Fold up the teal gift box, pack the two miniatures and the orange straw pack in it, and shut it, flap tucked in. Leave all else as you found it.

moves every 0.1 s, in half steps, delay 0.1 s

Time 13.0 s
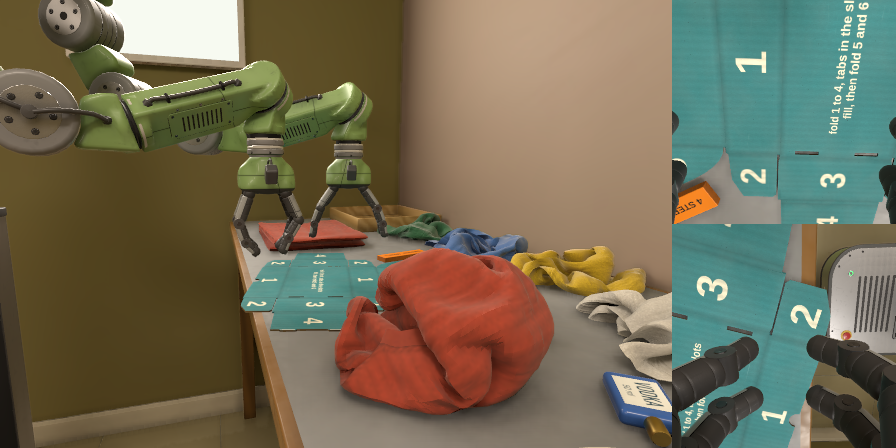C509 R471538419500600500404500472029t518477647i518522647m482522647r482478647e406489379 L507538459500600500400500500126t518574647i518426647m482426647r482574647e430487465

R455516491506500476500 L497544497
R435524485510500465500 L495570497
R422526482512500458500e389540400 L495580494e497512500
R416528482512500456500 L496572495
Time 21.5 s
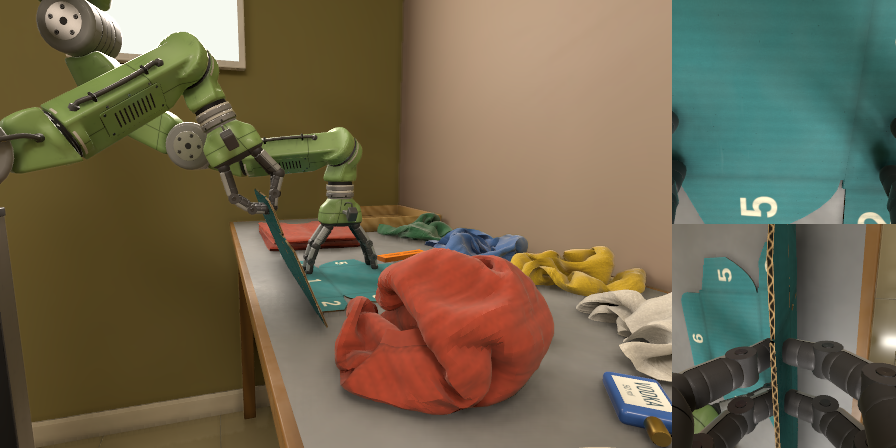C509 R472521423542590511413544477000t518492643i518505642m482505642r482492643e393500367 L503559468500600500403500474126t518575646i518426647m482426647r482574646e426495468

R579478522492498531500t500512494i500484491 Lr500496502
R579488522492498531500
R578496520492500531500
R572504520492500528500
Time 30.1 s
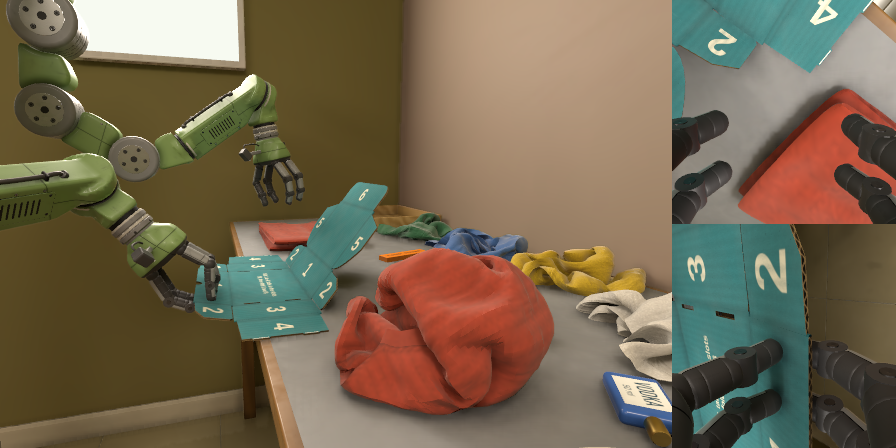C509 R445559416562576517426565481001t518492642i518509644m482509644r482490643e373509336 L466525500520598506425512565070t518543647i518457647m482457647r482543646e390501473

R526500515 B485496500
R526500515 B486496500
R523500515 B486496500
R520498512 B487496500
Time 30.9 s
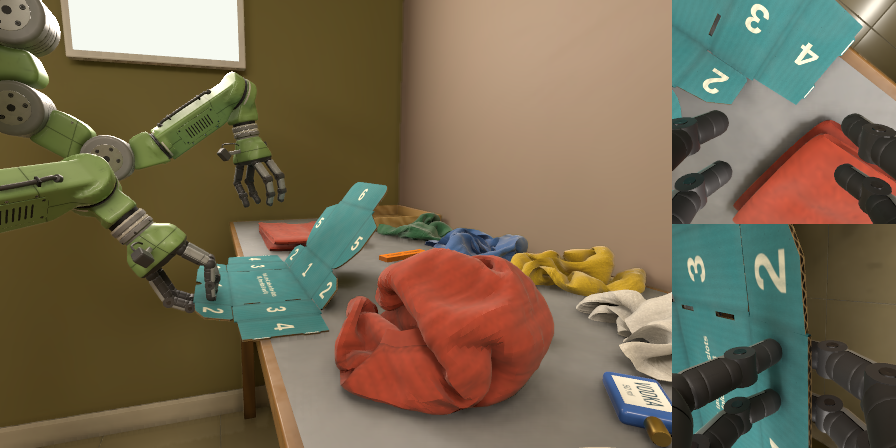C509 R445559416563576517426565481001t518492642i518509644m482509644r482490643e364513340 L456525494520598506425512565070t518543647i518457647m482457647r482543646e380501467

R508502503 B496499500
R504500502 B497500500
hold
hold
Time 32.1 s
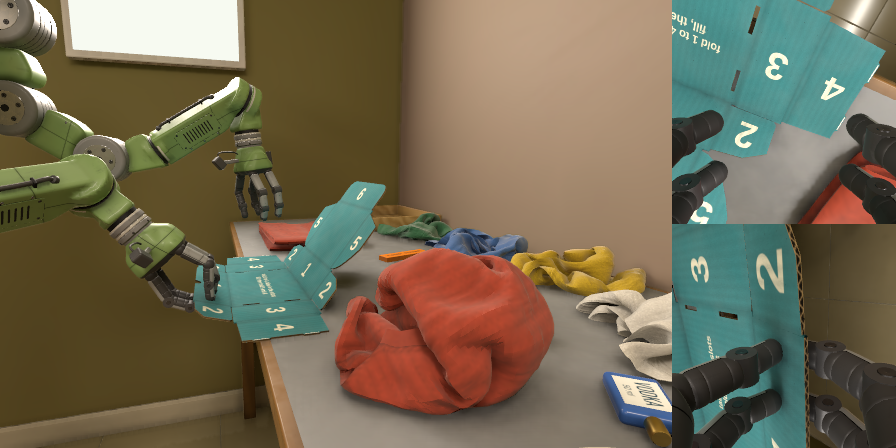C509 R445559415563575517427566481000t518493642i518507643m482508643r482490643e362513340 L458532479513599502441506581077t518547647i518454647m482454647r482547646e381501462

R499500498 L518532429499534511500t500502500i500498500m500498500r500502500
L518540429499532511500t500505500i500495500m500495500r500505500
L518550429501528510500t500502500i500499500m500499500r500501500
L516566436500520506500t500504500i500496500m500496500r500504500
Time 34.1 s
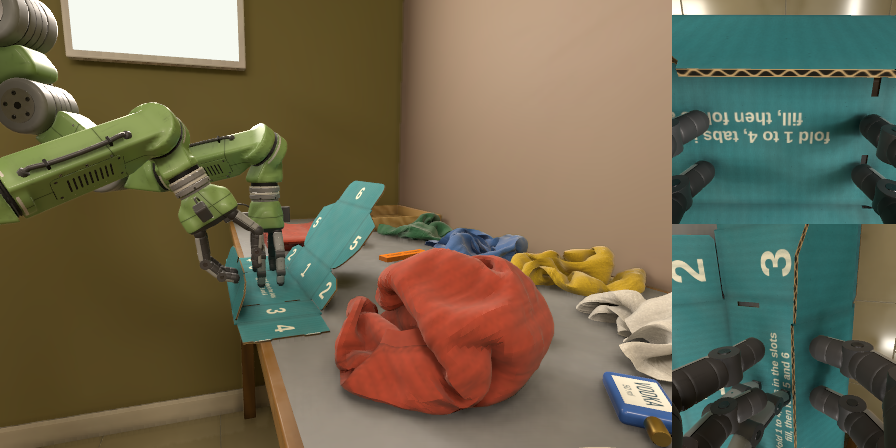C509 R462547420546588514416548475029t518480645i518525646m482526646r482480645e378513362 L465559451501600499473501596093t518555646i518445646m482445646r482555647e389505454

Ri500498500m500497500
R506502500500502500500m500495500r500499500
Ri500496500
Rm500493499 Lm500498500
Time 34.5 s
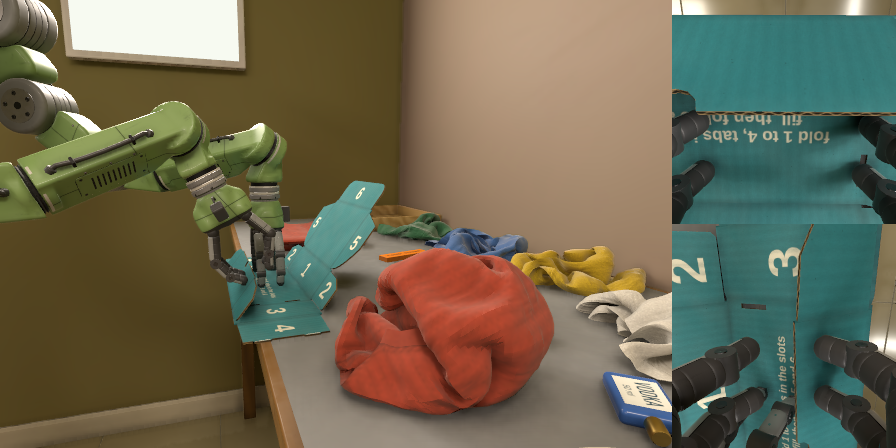C509 R465548421542590513414544475033t518478646i518527646m482528647r482478646e382513365 L465559451501600500473501596093t518554647i518445647m482445647r482555647e388505453

R504502502i500496500m500493499
R497498500500498494500i500496500m500492499
R492494499502496493500i500496500m500492499 Lt500502500i500498501
R500500503500498497500i500496500
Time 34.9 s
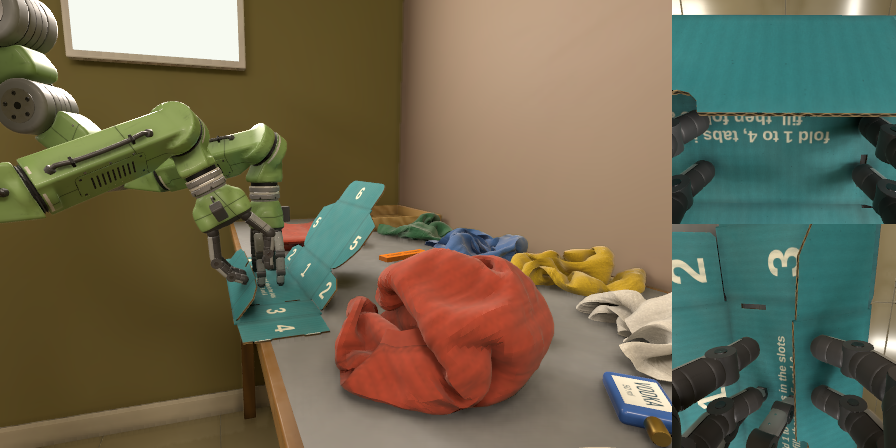C509 R464548421543589513414545475030t518478646i518524647m482525647r482477646e381513365 L465559451501600500473501596093t518554647i518445647m482445647r482555647e388505453

R512508505498500504500m500495499
R514508507
R508504503
Rm500497500
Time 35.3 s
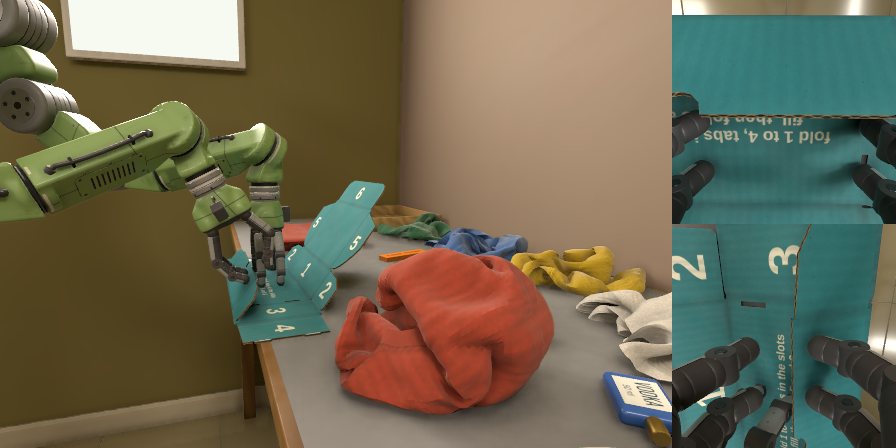C509 R464548421542590513414544474029t518478646i518523647m482521646r482477646e382513365 L465559451501600499473501596093t518555647i518445647m482445647r482555647e389505454

hold
R504502502498500501500t500497500i500501499m500501500r500497500
R503502500497500508500t500491500i500508499m500508500r500491500
R502502499494500518500t500488500i500514499m500514500r500488500
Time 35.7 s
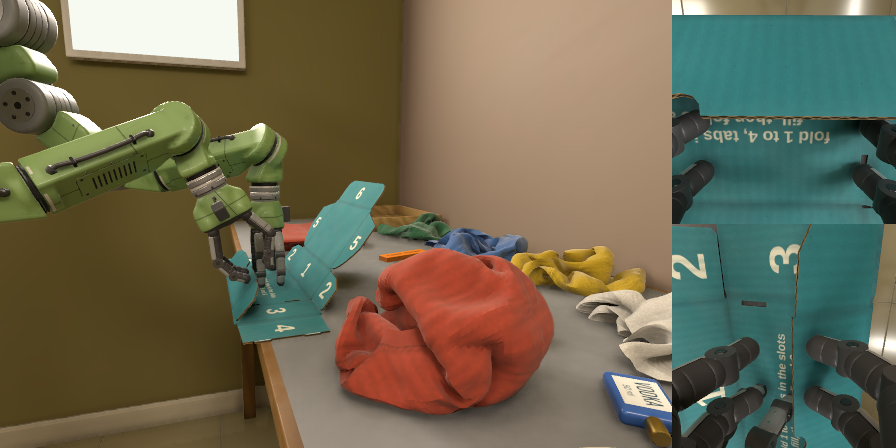C509 R464548422542590513414544473028t518477646i518522647m482521646r482477646e382513366 L465559451501600499473501596093t518555647i518445647m482445647r482555647e389505454

R500502497491500526500i500512500m500516500 Lt500502501
R499502498489500530500m500514500 Li500497500
R499506498489500533500m500509500 Lm500498499
R499512498490500535500m500504500
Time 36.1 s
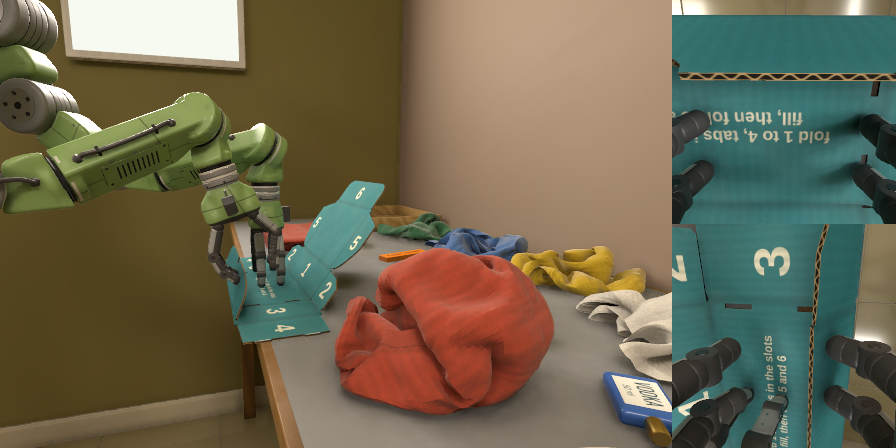C509 R464548421526596508408527471053t518466646i518535646m482536646r482466646e390510371 L465559451501600499473501596093t518555647i518445647m482445647r482555647e389505453

R499518498490500535500m500498500 Lt500503500
R497520500489500533500m500495500 Lm500500501
R497520500489500533500i500498500 Lm500501501
R499522498489500533500i500497500 Lm500502501
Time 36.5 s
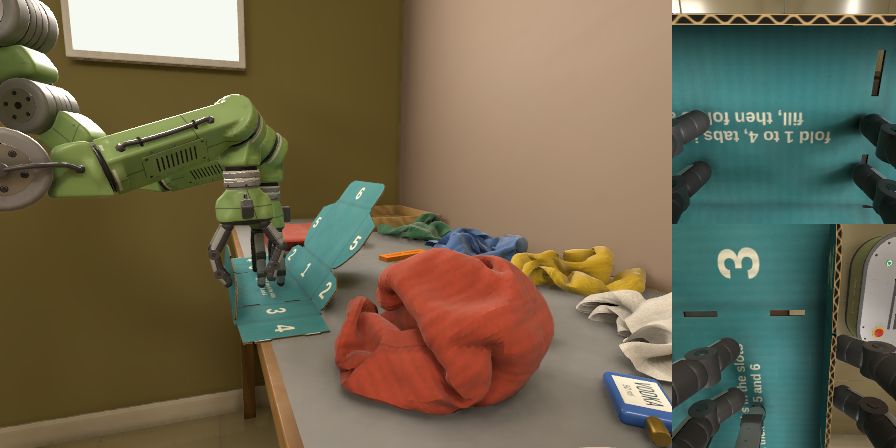C509 R462551420501600500405501470056t518465646i518537646m482538646r482465646e400504377 L465559451500600500473500596093t519555647i518446646m482443646r482555647e389505453

R499526498492500528500i500497501 Li500496501m500502500
R496528498494500518500i500497501m500497500
R495530497498500510500 Lm500503500
R495530497i500497500
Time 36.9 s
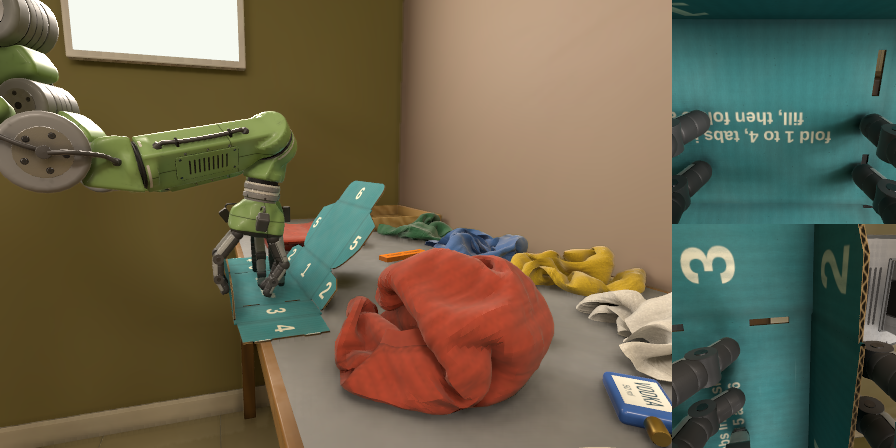C509 R461556420481598494406480471055t518465646i518536647m482536646r482465646e408500381 L465559451500600500473500596093t519555647i518446646m482444646r482555647e389505453

R495526497498500501500r500499501
Ri500496499m500497500r500498501 Lm500500501
Rt500497502m500496500r500497502 Lt500502499i500495501m500499500
hold
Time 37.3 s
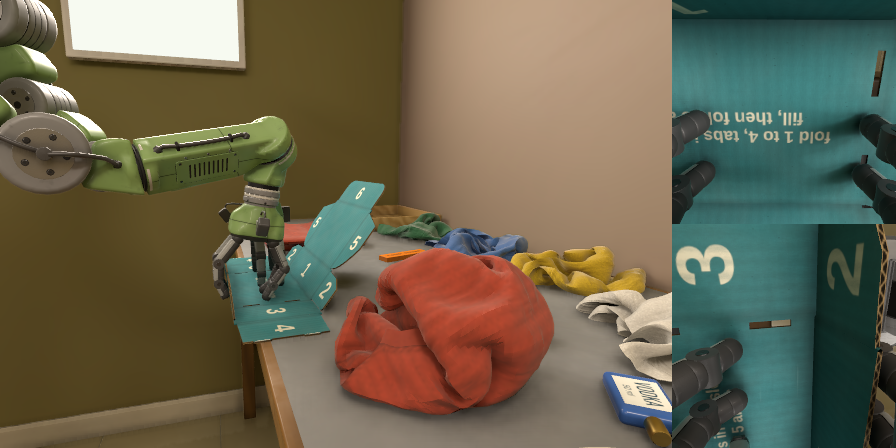C509 R461557420482598494406481471053t518467645i518536647m482537647r482467645e408501381 L465559451501600500472501596093t518555647i518446647m482446646r482555647e389505453

Rt500496502i500495499r500496502 L491524502t500499500i500501501m500503500r500497500
Rt500495502m500496500r500495502 L491506505t500493500i500508500m500509500r500492500
L492488512t500488501i500511500m500512500r500488500
Rt500494502m500495500r500494502 L495474528500500500500m500512500r500488500
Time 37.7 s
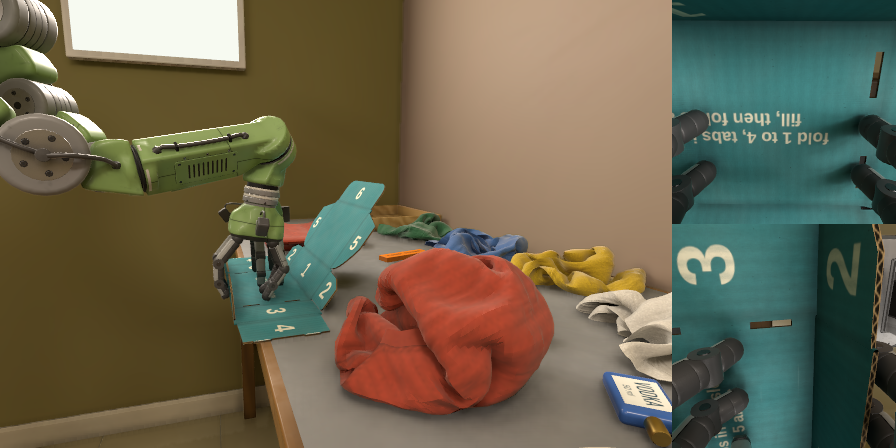C509 R461557420483598494406482471052t518468646i518536647m482536647r482468646e408501381 L464559452500600499472501596092t518553646i518445647m482447646r482553646e388505454

Rt500493503r500493503 L497466542496498498500t500493500i500511500m500512500r500488500
Rt500492503r500492503 L492480567492498497500t500497500i500512500m500512500r500488500
Rt500491502i500495499r500491502 L486494588489500496500t500497500i500512500m500512500r500488500
Rr500491502 L483502604486500496500t500495500i500512500m500512500r500488500
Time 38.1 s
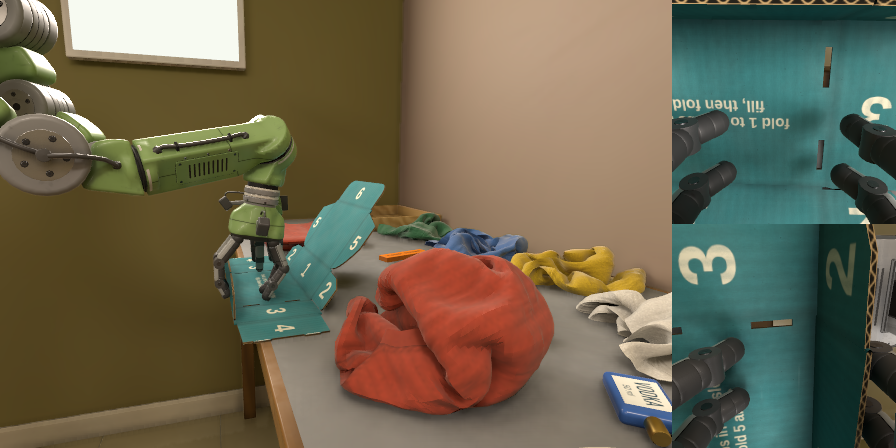C509 R461557420483598494406482471051t518468647i518535647m482535647r482468646e408501381 L463554460501600496472504596066t518542647i518460647m482462647r482538647e387505457

Rt500491501r500490501 L486502607486498496500t500490500i500512500m500512500r500488500
Rt500491502r500490502 L486502604486498496500t500488500i500512500m500512500r500488500
Rt500490502i500496500 L488502594486498496500t500488500i500513500m500512500r500488500
Rm500497499r500489502 L500502574490498498500t500488500i500507500m500505500r500495500
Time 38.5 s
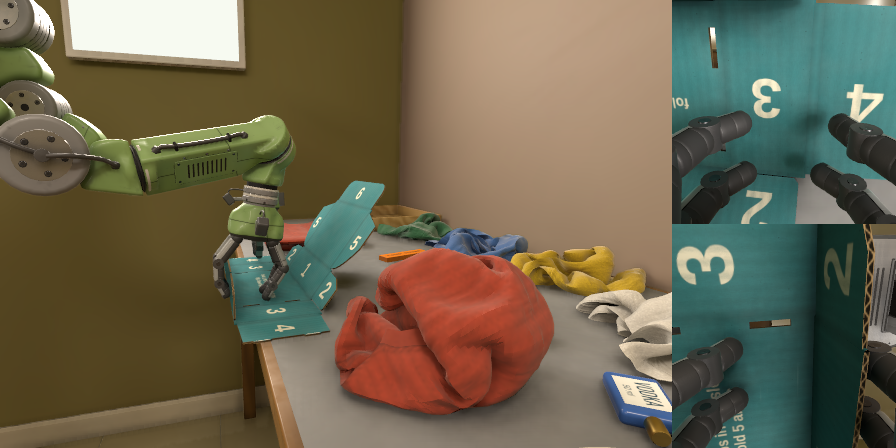C509 R461557420483598494406482471051t518467646i518535646m482535647r482467646e408501381 L459554482505599485472515595043t518533647i518474647m482476647r482525647e385505467

Rt500489502 L516502552496500498500t500487500i500506500m500505500r500495500
Rr500488502 L544500536499500498500t500495499i500507498m500507498r500493498
Rt500489501 L566500525t500488495i500521492m500520492r500479492
Rt500489501r500488501 L567500514500500500500t500499500i500501500m500501500r500499500
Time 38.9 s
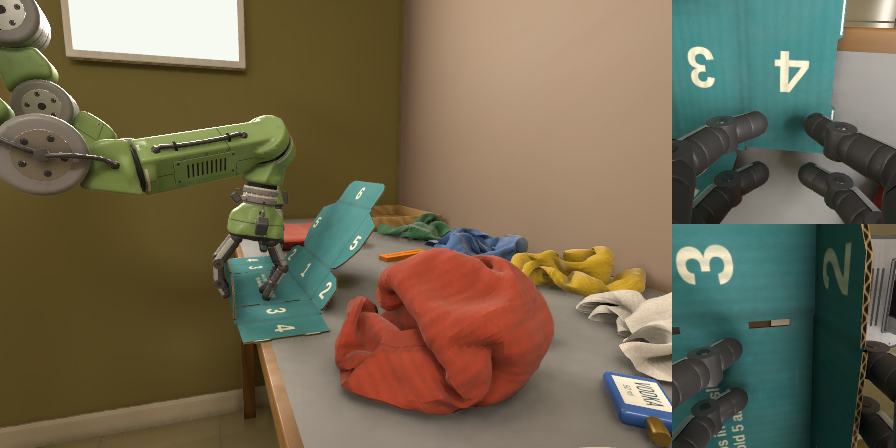C509 R461557420483598494406482471051t518467647i518534647m482534647r482467647e408501381 L462554495506598480471521593020t518519647i518483647m482484646r482517646e390501475

Ri500497499 L555502500496500498500t500492498i500507498m500506498r500494498
Rt500488501i500498499m500498499r500487501 L537504476489500496500t500504503i500491504m500491504r500509504
L518504456485500495500t500501501i500494502r500506502
Rt500487502r500486502 L491504452486500493500e477526485
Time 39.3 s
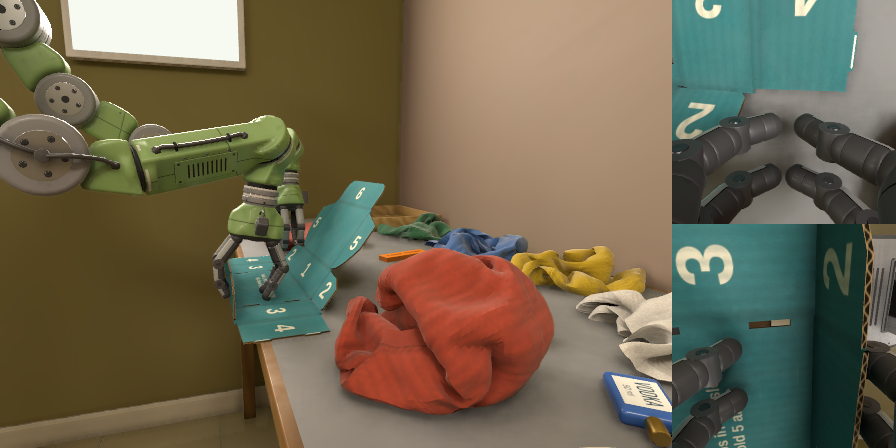C509 R461557420483598494406482471051t518467646i518534646m482534646r482467646e408501381 L474554495507597476472525592006t518513645i518491644m482491644r482509644e400495478

Ri500498500 L469502458489500496500e460538481
Rt500487502m500498500r500485502 L448502458490498498500
Rt500487502 L433508449492500499500
Rm500499500r500485502 L440518436493502501500m500493502
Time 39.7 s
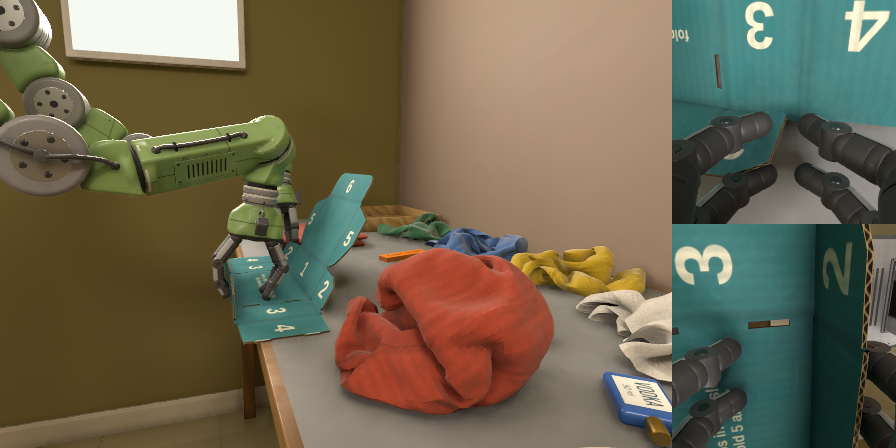C509 R461557420483598494406482471052t518466646i518534646m482534646r482467646e408501381 L469552486512594468472534590015t518516646i518485646m482489645r482515646e392501475

Rt500487502r500485502 L470512428m500493502
Rr500485502 L507502431
Rr500485502 L531504432m500487503
Ri500499500m500499500r500485502 L541506437i500509497m500478506
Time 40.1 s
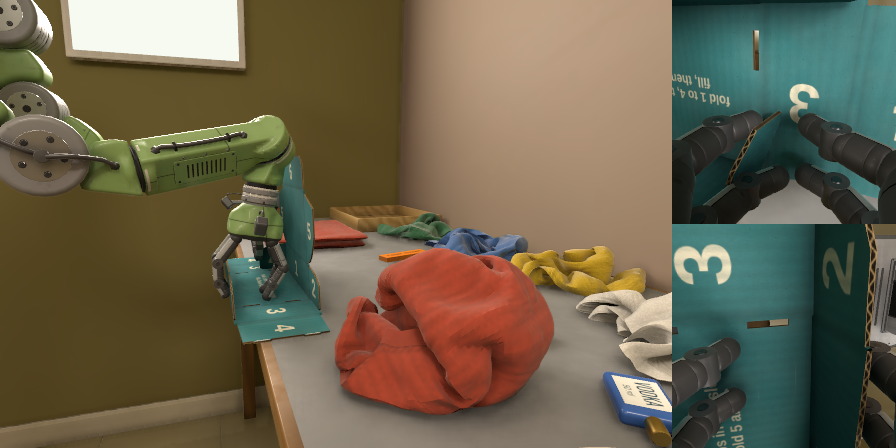C509 R461557420483598494406482471053t519465646i518534647m482535646r482465646e408501381 L461554473513593465472537588023t518516646i518476649m482499642r482516646e383506468

Rt499494500i500497499m500498500r500493501 L536508443500504503500i500513496m500471508
Rt499504500i500491499m500493500r500507500 L522508461i500517495m500466510
Rt499512498i500482497m500485497r500517498 L508508475i500519494m500461510
Rt500517497i500473494m500477494r500525495 Li500522493m500458510
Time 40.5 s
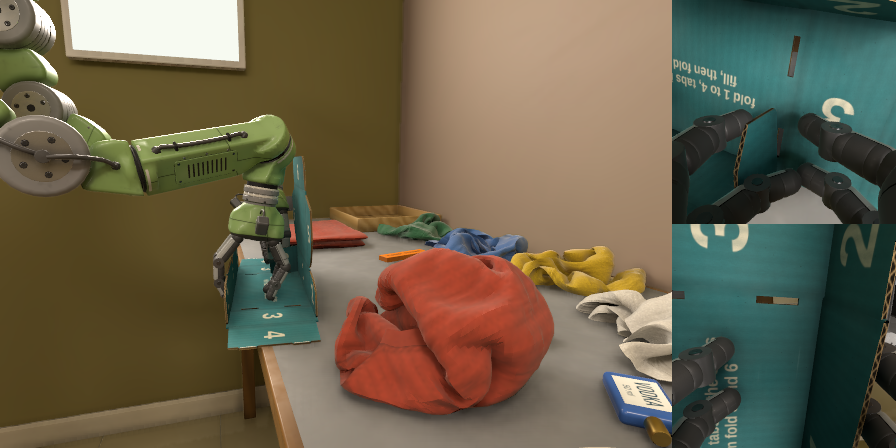C509 R461557420484598494406483472059t519463646i518538647m482534646r482463646e408501381 L468554465513592463470539587028t518516646i518472650m482504639r482516647e387505466

Rt500512498i500477495m500482495r500518496 Li500524492m500456509
Rt500502500i500486497m500492498r500504499 Li500527491m500456507
Rt500492503i500497500m500503501r500490503 L494504492i500529490m500456506
Ri500498500m500505502r500488504 L488506505i500531488m500456504
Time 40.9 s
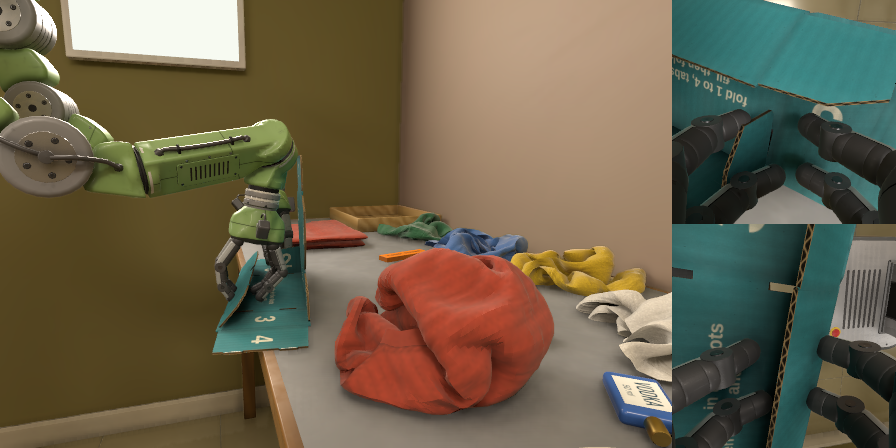C509 R461559419481598493406480471033t519479642i518528645m482522644r482484642e408501381 L469554464513592463470539587029t518516646i518471650m482493644r482516646e388505466

Rt499489504i500500501m500506502r500489503 L481506524i500534487m500456504
Rt499488504i500499500m500505501r500488503 L472506550507508502500i500537485m500459502
Rt499487504i500499500m500504501r500488503 L465504567510508502500i500535485
R497516497m500503500r500487503 L460504571515506503500i500527487
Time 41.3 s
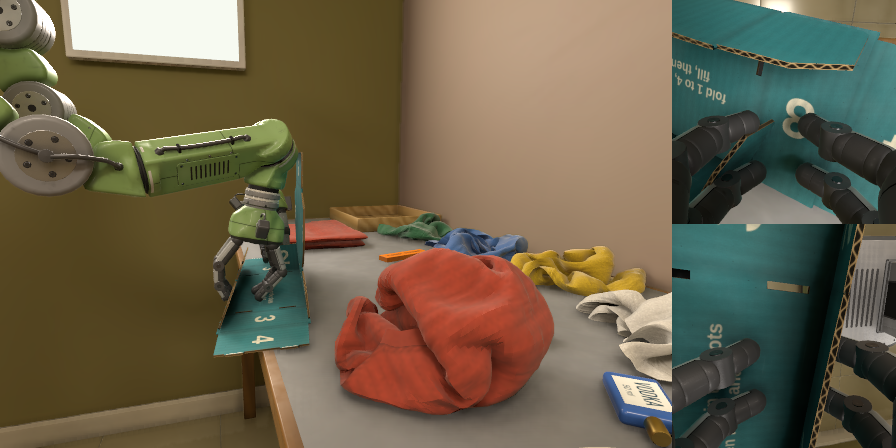C509 R460558419481598493406480471039t519478642i518534647m482529646r482480644e408501381 L466554470512592463470539587017t518516646i518483646m482475649r482516646e386505468

Rt500488503i500498499 L461498568517504501500i500492505m500499499
Rm500502500r500488502 L451498550515502503500i500481510m500526499
Rt500488503 L437498530514500501500i500480510m500533498
Ri500497500e500502500 L422498514513500497500i500487505m500528498e430532476
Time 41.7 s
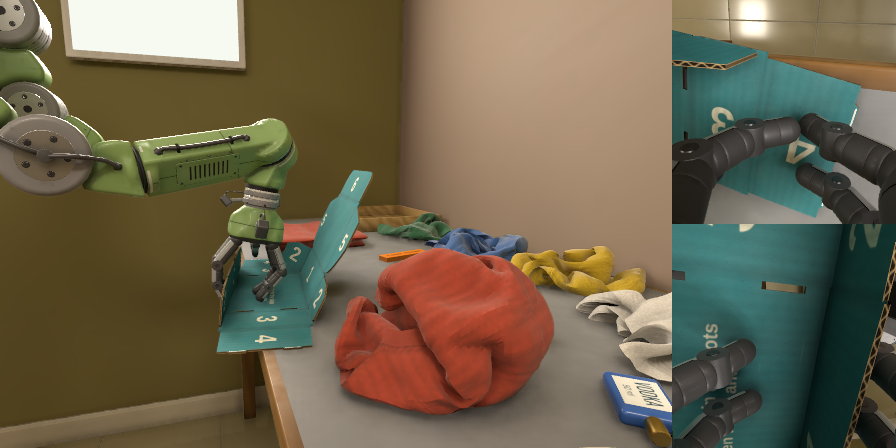C509 R460558419481598494406480471045t519475643i518537647m482532646r482477644e408501381 L456554484510596472472530591003t518516646i518497641m482456649r482516646e381506470

Rm500501500 L417498505512500495500i500494502
Rr500489503 L429500500510500497500
L449500499507500499500
L476500499
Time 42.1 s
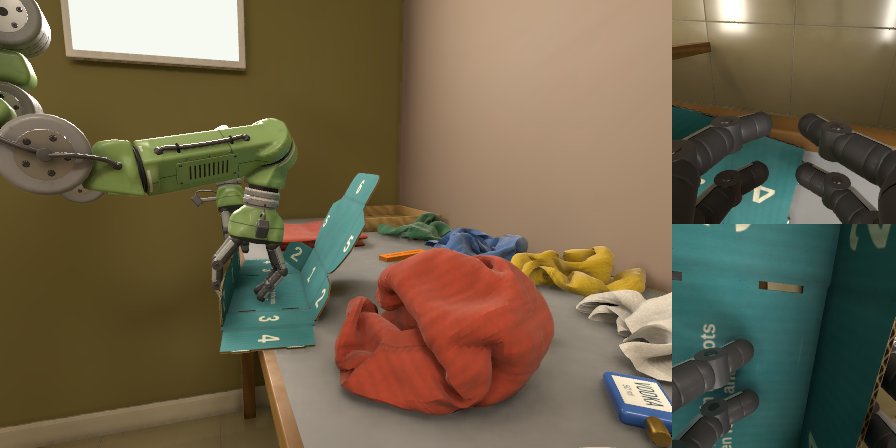C509 R460558420481598494406480471047t519474643i518538647m482533646r482475644e408501381 L440554486514597481472522593015t518516646i518485646m482483647r482516646e366512464

hold
hold
hold
hold
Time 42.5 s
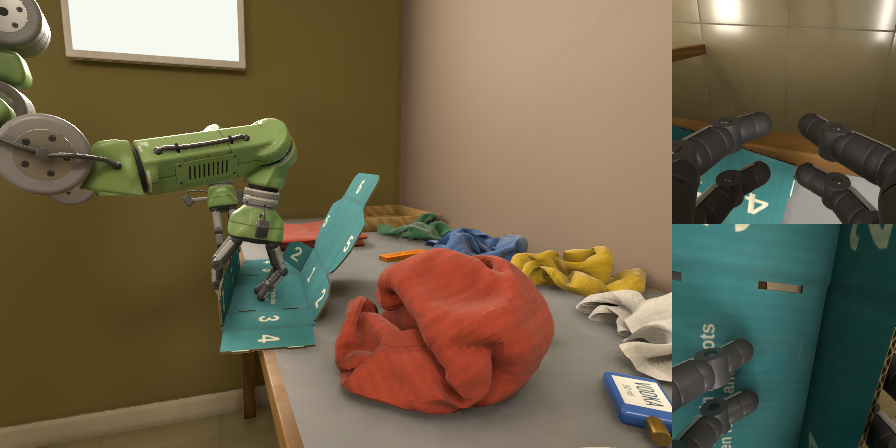C509 R460558420481598494406480471047t519474643i518538647m482534646r482475644e408501381 L437554486513597482472521594015t518516646i518484646m482484647r482516646e363513463

hold
L503502497
L504502499
L504502499
L503502500502500499500
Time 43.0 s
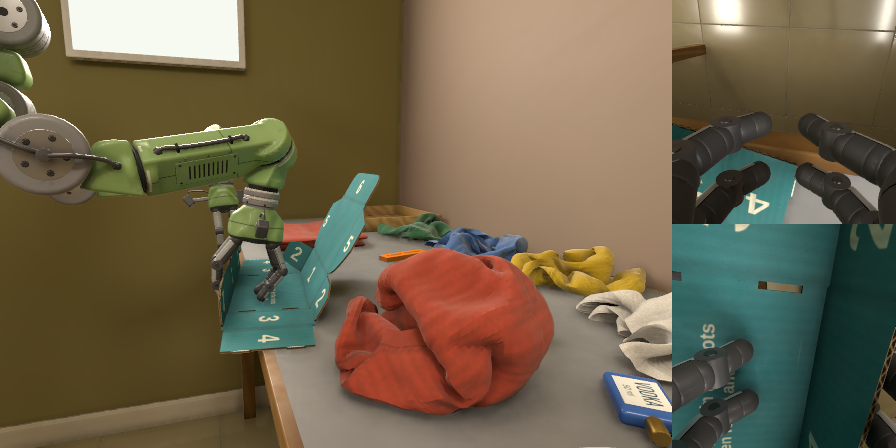C509 R460558420481598494406480471047t519474644i518538647m482534646r482475644e408501381 L437554486513597482472521594015t518516646i518484646m482484647r482516646e363513463

L502502499
hold
L512500498498502501500
L533500498500506503500
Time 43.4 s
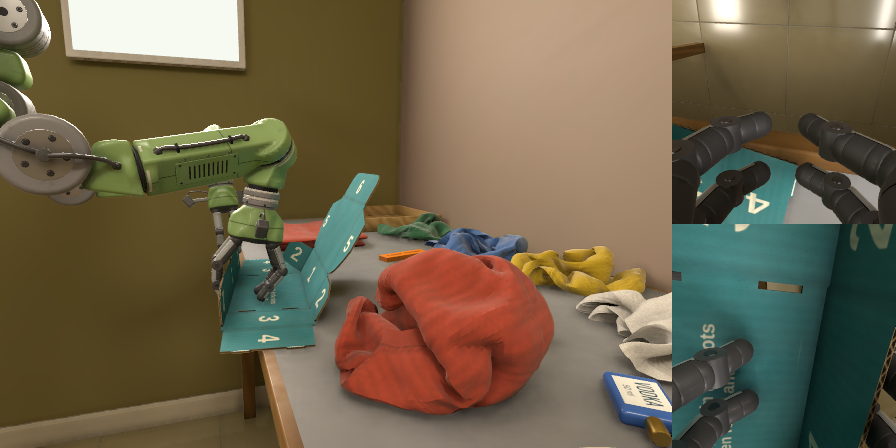C509 R460558420481598494406480471047t519474644i518538647m482534646r482475644e408501381 L437554486514598483473521594015t518516646i518484646m482484647r482516646e363513463

L560502496500508506500
L588502496498512507500
L604500496498514507500
L604500493500514506500
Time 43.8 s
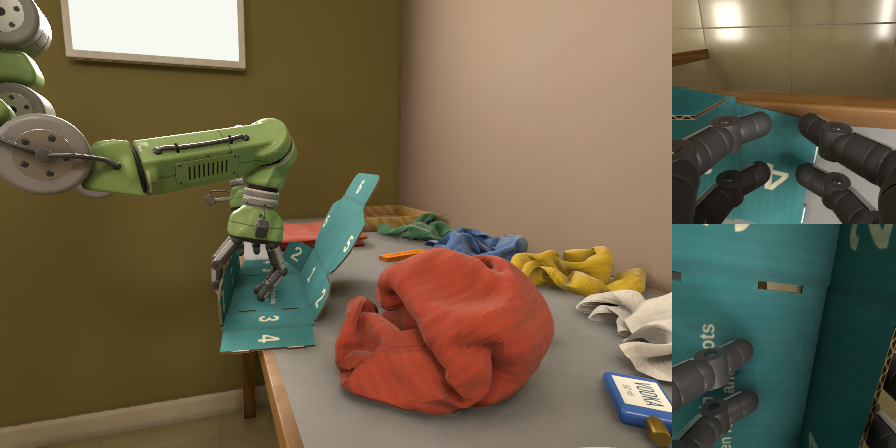C509 R460558420481598494406480471047t519474644i518538647m482534646r482475644e408501381 L451554485508598480479521595015t518516646i518484646m482484647r482516646e375510467

L589500484495512504500
L563502472487508500500
L537504458482504497500
L516504445478502495500
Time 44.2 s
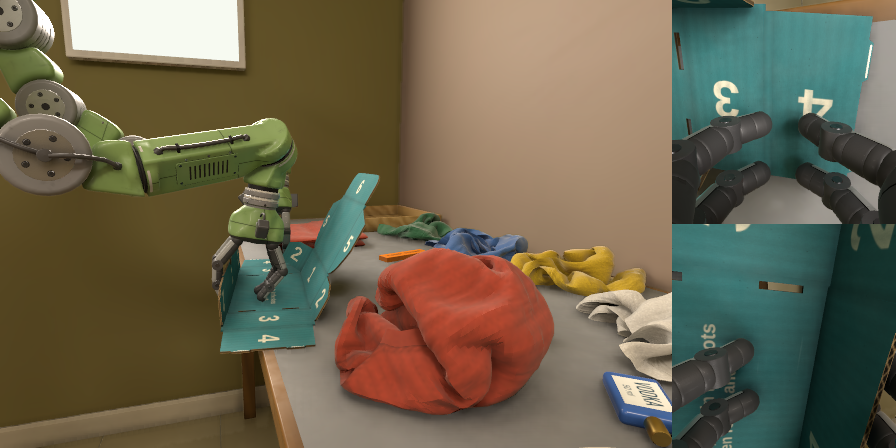C509 R460558420481598494406480471047t519475643i518538647m482534646r482475644e408501381 L468554481504596474485527595015t518516646i518484646m482484647r482516646e393501471

L504502436480500496500
L495502433
L500502432496500498500
L512502434497500500500
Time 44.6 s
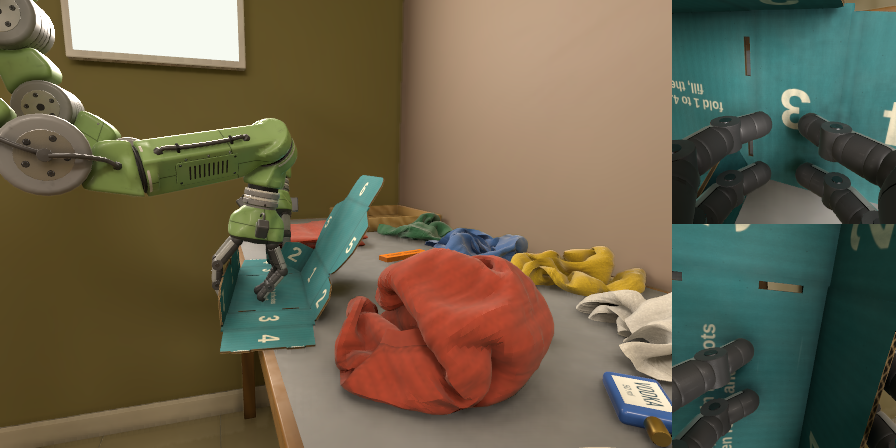C509 R460558420481598494406480471047t519474643i518538647m482534646r482475644e408501381 L468555467506593464486537592015t518516646i518484646m482484647r482516646e392502468

L526500441
L534500453
L530500467
L515500484m500499500
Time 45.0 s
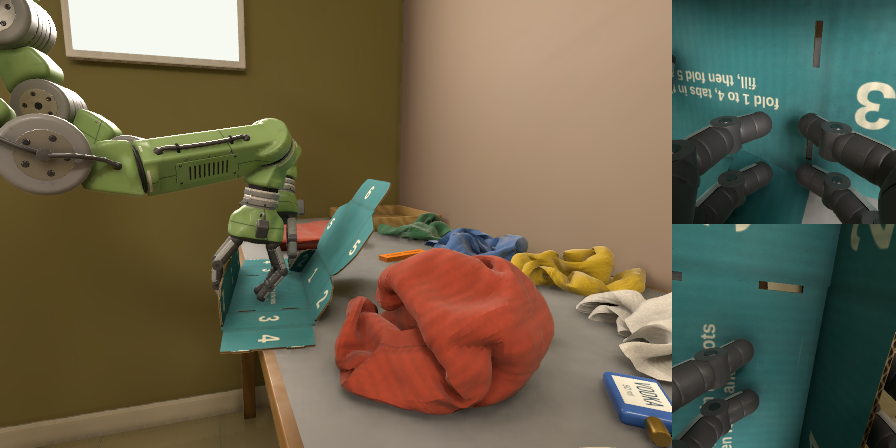C509 R460558420481598494406480471047t519474643i518538647m482534646r482475644e408501381 L474555456505593463486537592015t518516646i518484646m482485647r482516646e394502464

hold
Lm500498500
L499500508
L497500524
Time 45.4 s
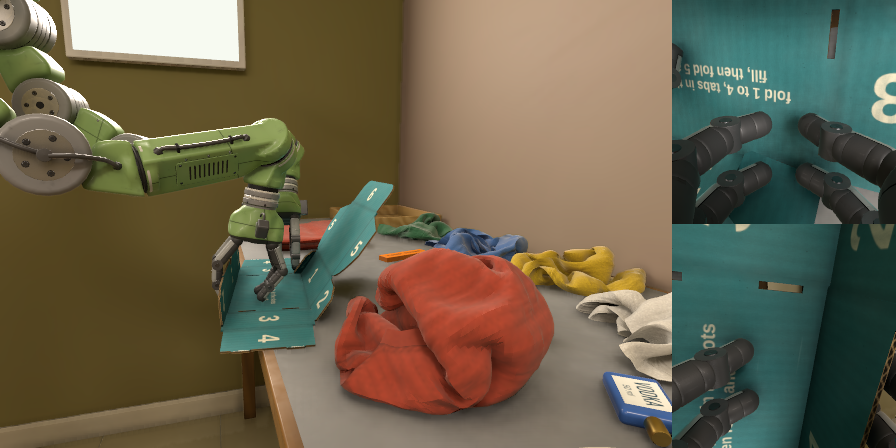C509 R460558420481598494406480471047t519474643i518538647m482534646r482475644e408501381 L474555455505593463486538592015t518516646i518484646m482484646r482516646e396501464

L491500545
L483502567504500502500
L481500579508500501500
L478498579511500501500m500501500
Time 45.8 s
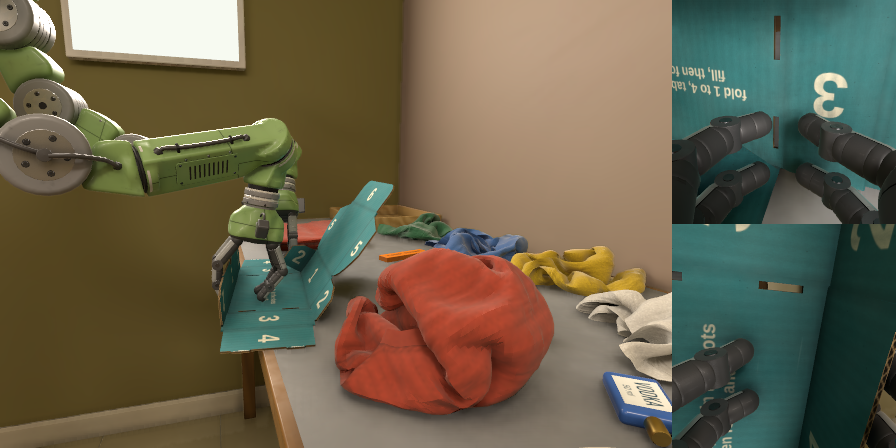C509 R460558420481598494406480471047t519474643i518538647m482534646r482475644e408501381 L472555466505593464486536592015t518516646i518484646m482483647r482516646e395501467

L469498568514500501500
L453498550514500501500
L438500532513500500500
L423498521512500498500
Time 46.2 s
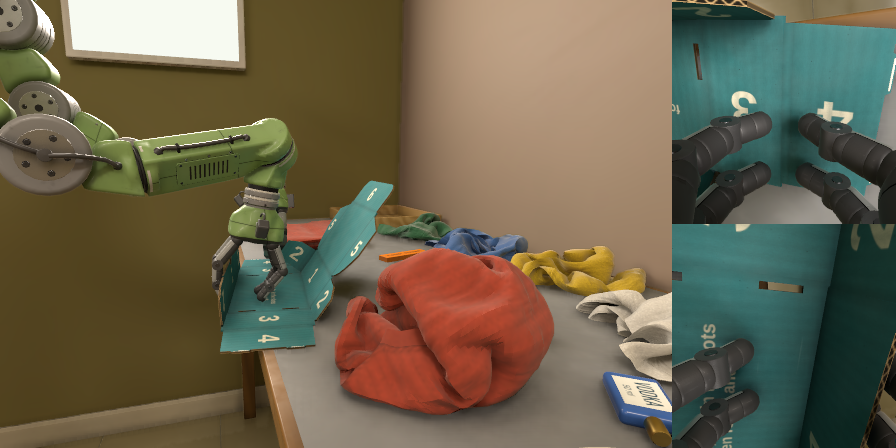C509 R460558420481598494406480471047t519475643i518538647m482534646r482475644e408501381 L464554479505596473486527595015t518516646i518484646m482484646r482516646e390502470

L425498514510500499500
L441500511507500499500
L464500507506500500500
L486502502
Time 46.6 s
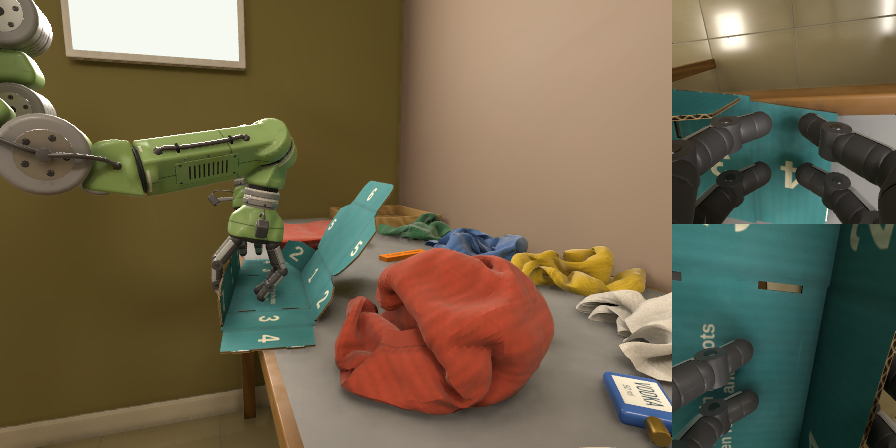C509 R460558420481598494406480471048t519474644i518538647m482534646r482475644e408501381 L449554483507598479486521597015t518516646i518484646m482484646r482516646e377508467

L497502500
L502502499
L502500499
L493500498
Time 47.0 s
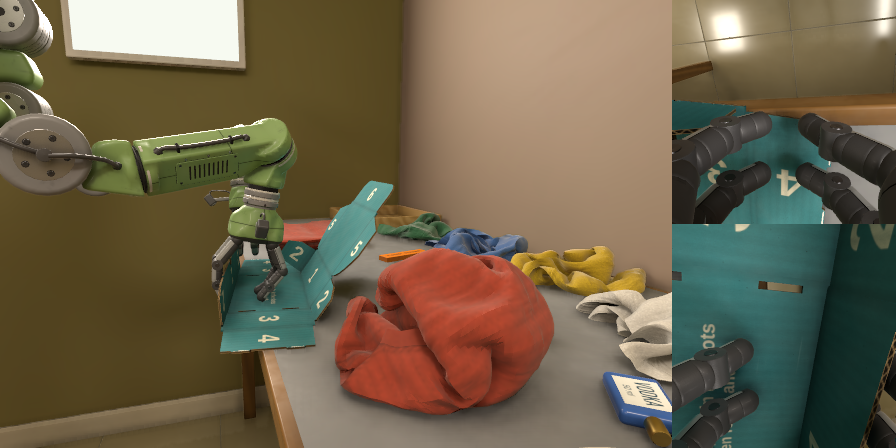C509 R460558420481598494406480471047t519474644i518538647m482534646r482475644e408501381 L448554483507598480486520597015t518516646i518484646m482484646r482516646e375508466

L476502497
L458504497499500498500
L445504494
L447504490499500498500
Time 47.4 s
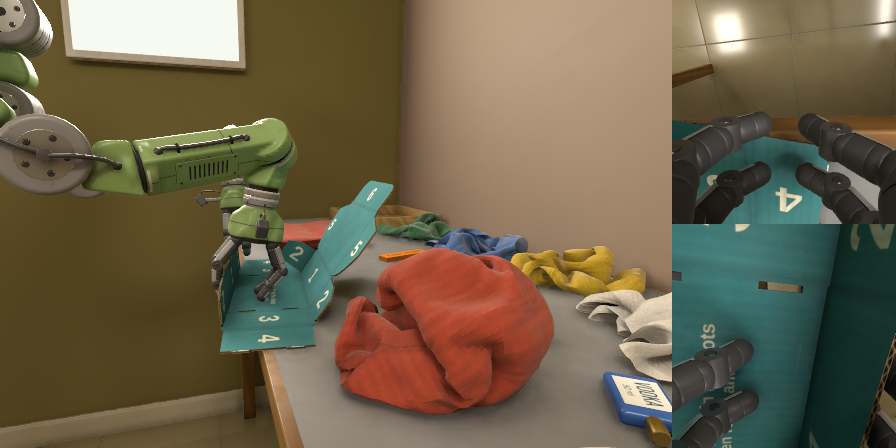C509 R460558420481598494406480471047t519474643i518538647m482534646r482475644e408501381 L442554482508598480486521597015t518516646i518484646m482484646r482516646e370509465

L460502481496500498500
L478504471489500499500
L498504460484502500500
L513504457483502499500
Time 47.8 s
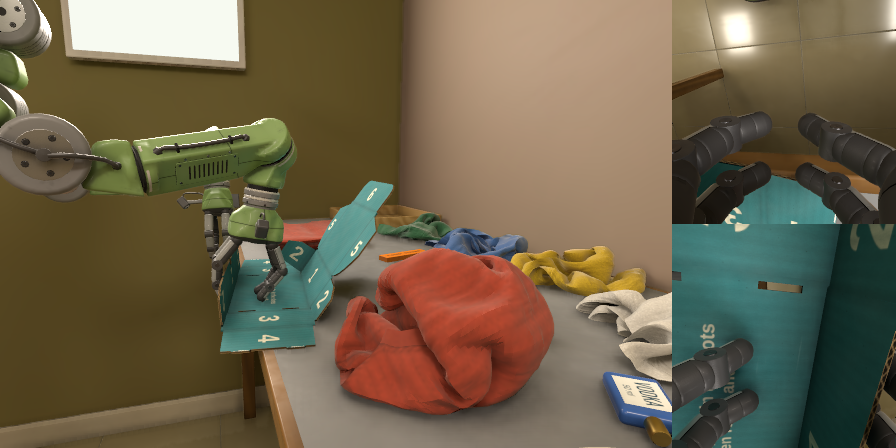C509 R460558420481598494406480471048t519474644i518538647m482534646r482475644e408501381 L434555477509596475487526596015t518516646i518484646m482484646r482516646e361511461

L528504465486500499500
L544500481490500498500
L566498494494500500500
L572498499496500501500
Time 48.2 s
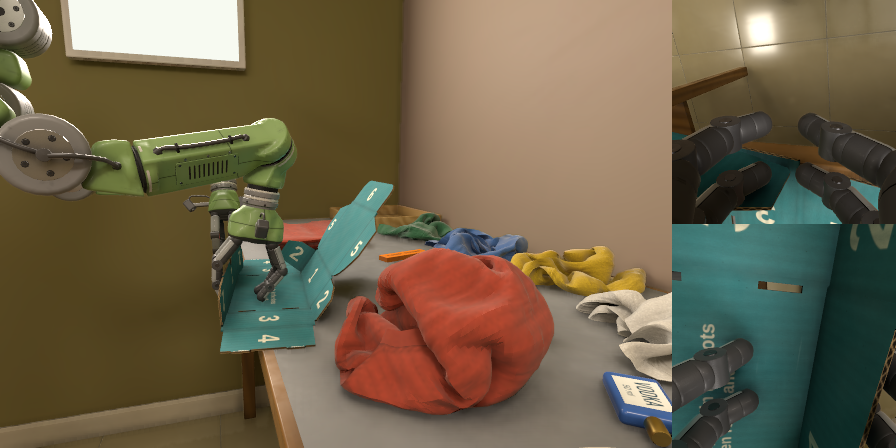C509 R460558420481598494406480471047t519474644i518537647m482534646r482475644e408501381 L441555471510594467488535593015t518516646i518484646m482485646r482516646e364510462

L566498497496500498500
L544498494496500498500
L520498493m500495501
Lm500492502
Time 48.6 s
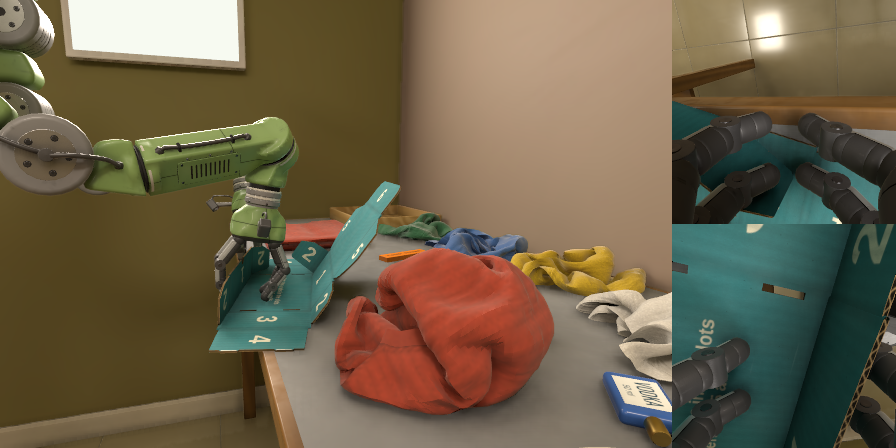C509 R462558420482598494406481471048t519472644i518535647m482534646r482469644e408501381 L453555471510593463488537592015t518516646i518484646m482491645r482516646e375508466

Lm500490503
Lm500488503
L503500500501504502500m500487504
L508500509504510507500m500486504
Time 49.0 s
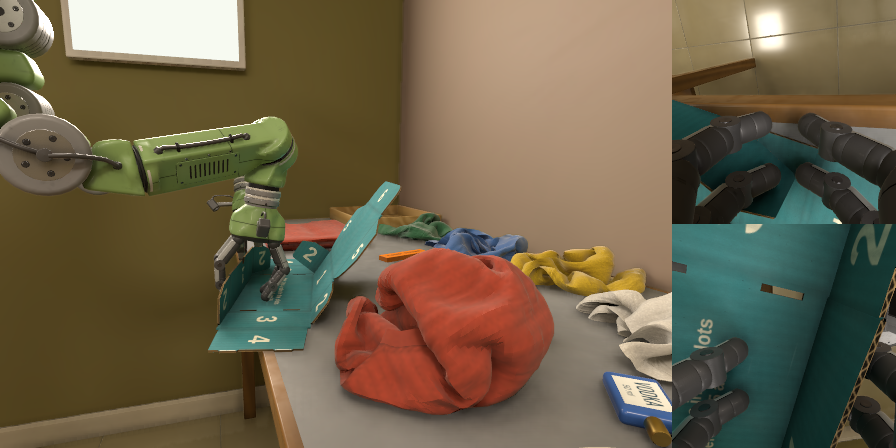C509 R461558420482598494406481472048t519471645i518535647m482534646r482468644e408501381 L453555471510593464488537592015t518516646i518484646m482490645r482516646e376507466

L511500517507514515500m500486503
Rt500495502r500498502 L515500521509516516500m500488502
L521500516506514516500
Rt500496502i500497500m500497500r500500502 L532502504501508510500m500496501
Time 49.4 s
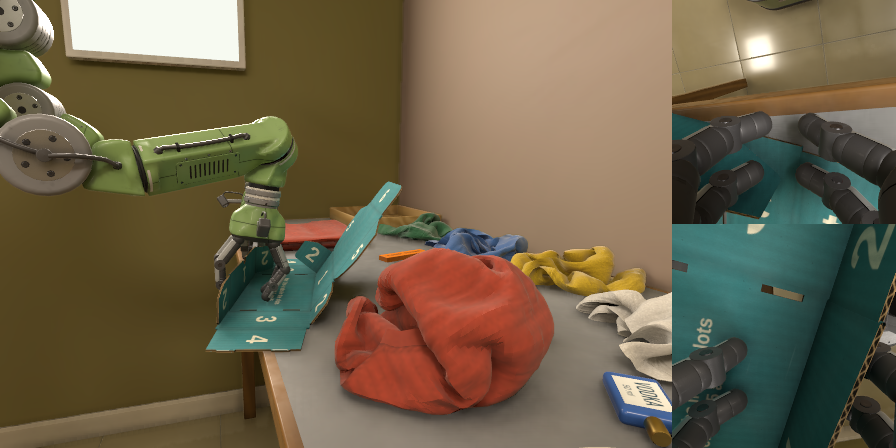C509 R461558420482598495406482471048t519470645i518535647m482534646r482467645e408501381 L455555475497594467494533594015t518516646i518484646m482478648r482516646e383504468

L538504489495502504500m500499500
L534504479493500501500m500501500
L526504478493500501500m500500501
L514504483m500497501
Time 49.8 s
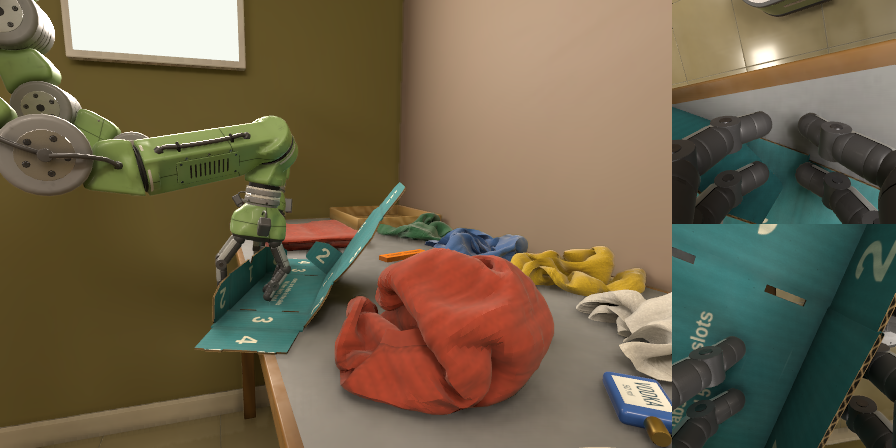C509 R462557420483598494406482472049t519469646i518534647m482531646r482465645e408501381 L462555474494593463496537593015t518516646i518484646m482484647r482516646e392499471

hold
hold
hold
R488524495 L507500505506508500500m500492502
R488526495 L513500512510516499500
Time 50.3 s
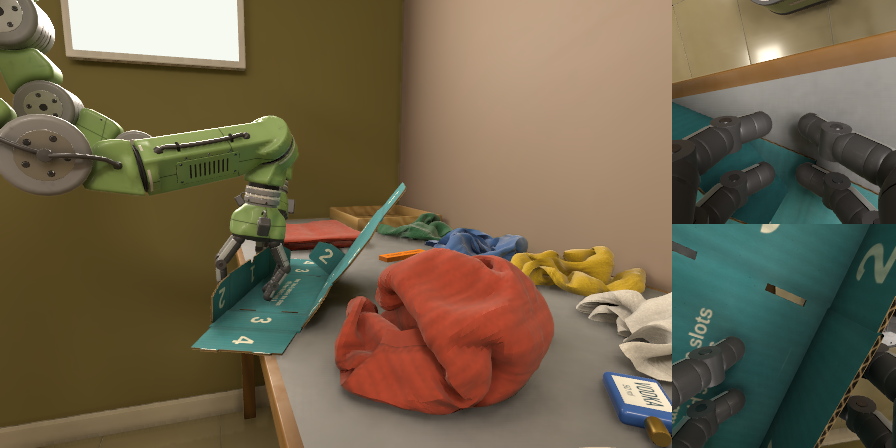C509 R462557420483598494406482472049t519469646i518534647m482531646r482465645e408501381 L463555473494592462495538592015t518516646i518484646m482487646r482516646e394499471

R488528495 L518496521513520500500m500493501
R488530495 L521494524513522500500
L520498514507516499500
L517500499501508502500m500499500
